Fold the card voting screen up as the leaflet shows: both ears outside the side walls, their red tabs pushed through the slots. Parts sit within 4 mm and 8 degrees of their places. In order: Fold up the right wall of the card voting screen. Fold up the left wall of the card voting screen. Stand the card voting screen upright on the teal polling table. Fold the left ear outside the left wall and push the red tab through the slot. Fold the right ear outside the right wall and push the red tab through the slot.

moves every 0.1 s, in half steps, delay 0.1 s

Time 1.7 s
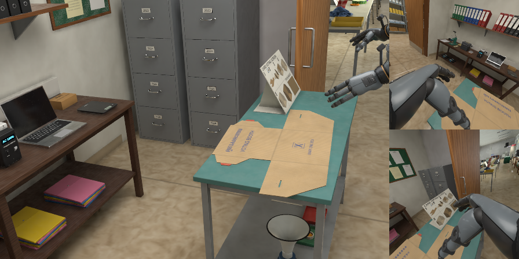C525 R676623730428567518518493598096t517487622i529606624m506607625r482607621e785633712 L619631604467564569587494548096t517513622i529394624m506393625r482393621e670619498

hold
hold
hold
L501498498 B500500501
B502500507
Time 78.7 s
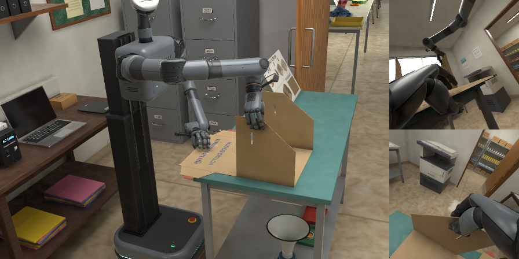C525 R551670626523597489457500410000t516541623i524554624m506554624r487553621e471608623 L488732706509552415465581547044t517483624i526423625m506423625r485423621e472673826

L505442496502504497500
L509426494503506492500
L513416492503506492500
L519414489503506492500
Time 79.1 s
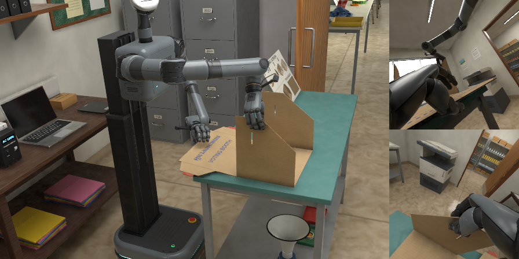C525 R551670626523597489457500410000t516541623i524554624m506554624r487553621e471608623 L489718705508554416470582549045t517484624i526423625m506423625r485423621e475666832

L524416485502506489500
L529420481502508489500t499498500
L535422480503508492500
L538422479503506492500
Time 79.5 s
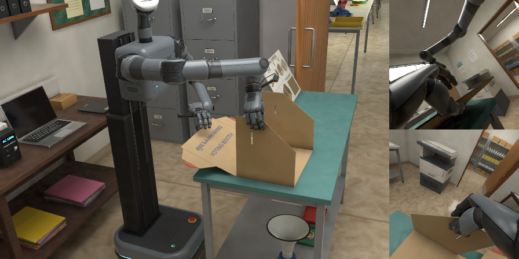C525 R551670626523597489457500410000t516541623i524554624m506554624r487553621e471608623 L493701703508555417478582552045t518485624i526423625m506423625r485423621e482659835

L540424476501506491500t498497500
L544430474501506491500
L548434474504506491500
L550436471504506491500t499497500
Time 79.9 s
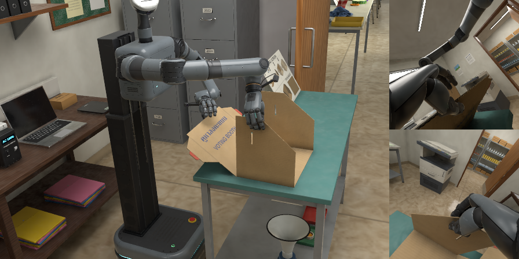C525 R551670626523597489457500410000t516541623i524554624m506554624r487553621e471608623 L500686699508556417485583554045t517484624i526423625m506423625r485423621e490655835

L554442469503506492500
L557446468501508491500t499497499
L552458472504500498500t499496499
L541474477511488509500
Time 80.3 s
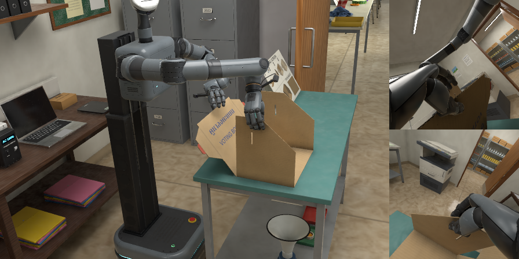C525 R551670626523597489457500410000t516541623i524554624m506554624r487553621e471608623 L511673693507557418493582557044t517484624i526423625m506423625r485423621e504647830

L534484482514480519500
L530486484515478522500
L532488485516476523500
L533490483517476521500t500498500
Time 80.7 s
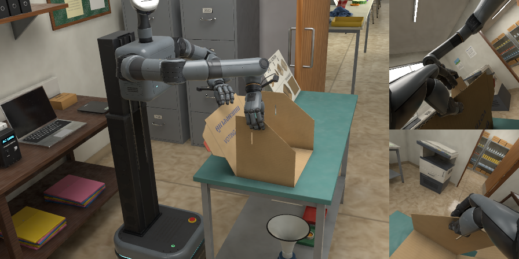C525 R551670626523597489457500410000t516541623i524554624m506554624r487553621e471608623 L519669689510567426474573563043t516483623i526423625m506423625r485423621e504655826

L534492484516478520500
L534492484515478522500
L534492484515476522500t500500501i500505500m500505500r500505500
L534494484517476521500t500501500
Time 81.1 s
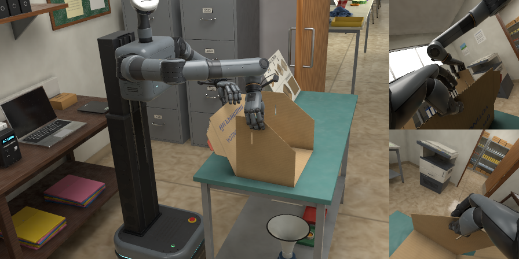C525 R551670626523597489457500410000t516541623i524554624m506554624r487553621e471608623 L525667686509576436452560564043t517482623i526423625m506423625r485423621e503666817

L534496484517478521500m500505500r500505500
L536496485517478521500i500505500m500505500r500505500
L536496485515478522500i500505500m500505500r500505500e527516441
L534498484515478522500t499499500m500505500r500505500
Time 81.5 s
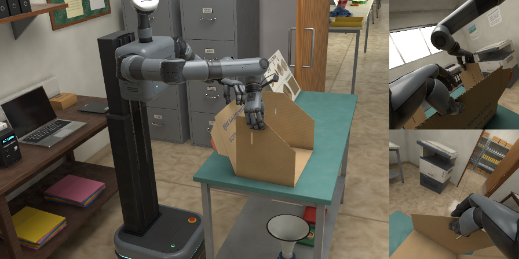C525 R551670626523597489457500410000t516541623i524554624m506554624r487553621e471608623 L532666684506584447434543561039t518485624i526430625m506430625r485429621e508671805

L533500486517478521500i500505500m500505500r500505500
L533500486517478521500i500505500m500505500r500505500
L533500486517478521500i500505500m500505500r500505500
L535502487517478521500i500505500m500505500r500506500
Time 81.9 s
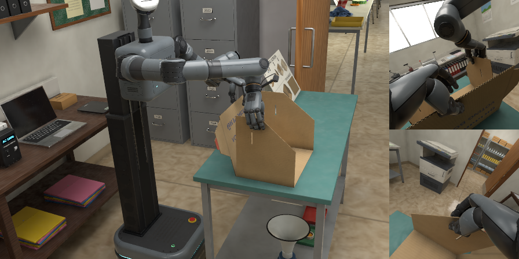C525 R551670626523597489457500410000t516541623i524554624m506554624r487553621e471608623 L538666682500590457418525552033t517485624i525436625m506436625r486436621e515670793

L527502489512482518500i500505500m500505500r500506500e520494456
L514502493i500505500m500505500r501506500
Li500505500m500505500r501506500
Li500505500m500505500r501506500
